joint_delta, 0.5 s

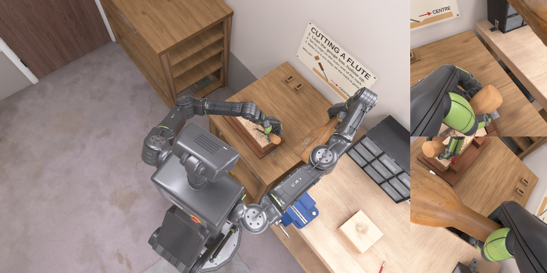R joints 101 20 -100 22 111 -95 -71, 620 -304 1105, -15 -41 -90, 25 87 -43, 0, tips 13 47 120, 20 42 122, 4 47 123, -12 47 122, -27 47 108. L joints 61 18 -68 96 57 -62 55, 475 -100 985, -27 -41 -87, -90 43 7, 32, tips 15 -21 124, 22 -68 125, 5 -67 125, -12 -63 122, -27 -64 109. Torso joints 479. Base. Camera -173 -203 2278, 33 26 -91, 59 -81 -2

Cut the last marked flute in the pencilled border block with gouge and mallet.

R500496501490504485498500t514534478i497472479m501490494r500501500l500500500 L498502500507497498504485t505461486i499521493m500510497r500504499l500500500 B500500500
